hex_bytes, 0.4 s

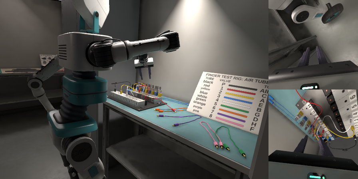R 98 166 1209, 19 78 60, -98 18 8, 50. L -468 694 1182, 51 85 13, -84 52 -16, 30. Base. Camera 1207, 1 21 98, 100 -5 0

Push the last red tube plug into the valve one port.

9D458B77674EA735A09B1800800800800800800C4C800800800
